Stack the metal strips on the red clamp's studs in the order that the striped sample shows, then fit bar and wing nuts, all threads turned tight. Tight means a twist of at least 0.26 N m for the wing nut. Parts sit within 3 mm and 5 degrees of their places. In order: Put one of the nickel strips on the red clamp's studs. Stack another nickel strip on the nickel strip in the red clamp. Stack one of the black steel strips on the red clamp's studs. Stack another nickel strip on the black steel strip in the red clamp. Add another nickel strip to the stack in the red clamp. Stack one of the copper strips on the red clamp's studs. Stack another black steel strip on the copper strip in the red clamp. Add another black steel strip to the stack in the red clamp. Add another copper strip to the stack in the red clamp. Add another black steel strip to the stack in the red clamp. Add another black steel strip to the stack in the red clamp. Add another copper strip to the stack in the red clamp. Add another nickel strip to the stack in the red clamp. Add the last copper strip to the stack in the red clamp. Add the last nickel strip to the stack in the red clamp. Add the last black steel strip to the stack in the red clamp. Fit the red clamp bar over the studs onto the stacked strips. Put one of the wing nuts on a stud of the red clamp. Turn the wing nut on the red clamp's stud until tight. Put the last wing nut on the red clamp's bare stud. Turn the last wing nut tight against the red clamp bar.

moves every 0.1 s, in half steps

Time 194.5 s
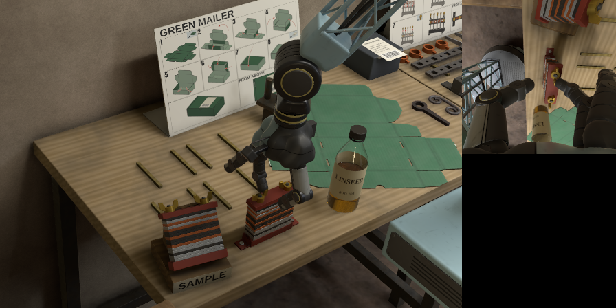C536 R544718519500600500440500580036t500481668i530613666m500540678r470614666e617558511

R492452513t500472506i500509493m500505499r500509492
R497438505i500509492m500516501
R490438509t500472510i500507494m500523503r500511491
R485438518t500486504i500505496m500509501
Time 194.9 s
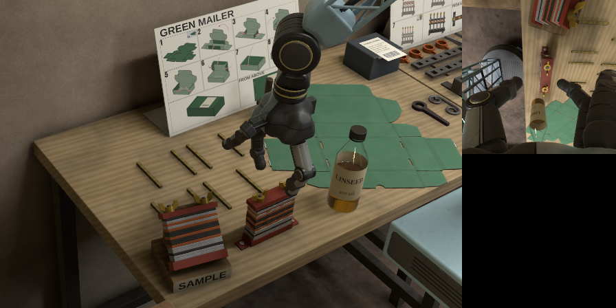C536 R542706522500600500440499580072t500453675i530617663m500548678r470624657e625556510

R482442523i500503497
R484454522i500505496
R488472516i500505496m500499500
R494488506i500505496
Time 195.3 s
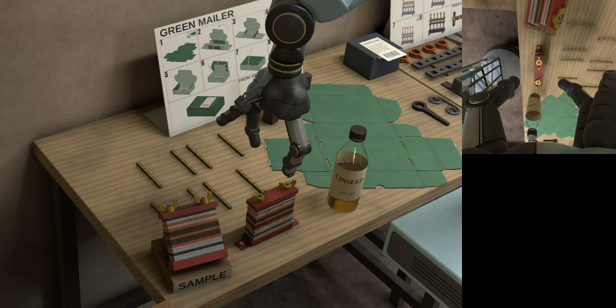C536 R540697526500600500440500580076t500450676i530622660m500549678r470625656e629555509

Ri500504496
hold
Ri500503497
hold
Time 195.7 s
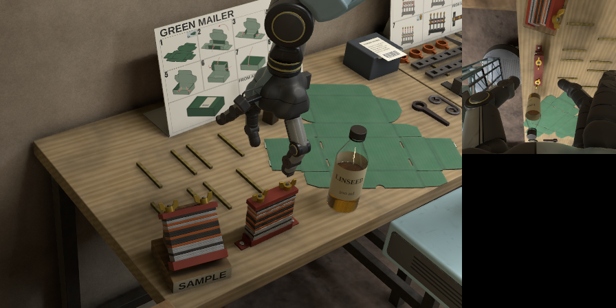C536 R539697526500600500440500580076t500450676i530621660m500549678r470625657e629555509

hold
hold
Ri500504496
hold
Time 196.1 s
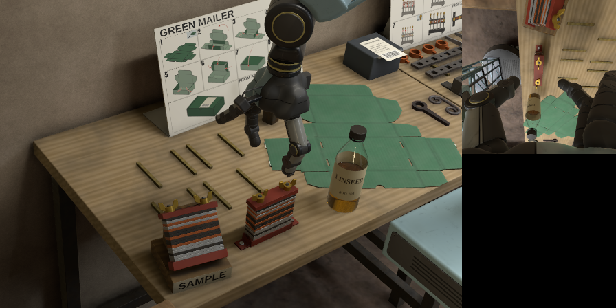C536 R540697526500600500440500580076t500450676i530622659m500549678r470625657e629555509

hold
hold
hold
hold
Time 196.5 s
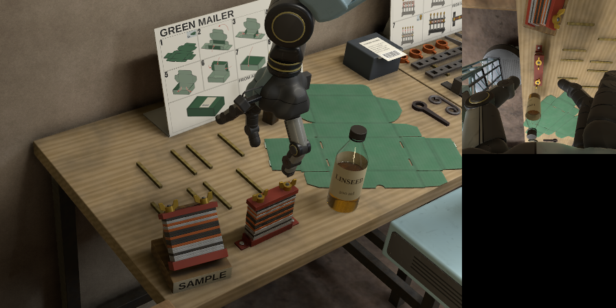C536 R540697526500600500440500580076t500450676i530622659m500549678r470625657e629555509

done
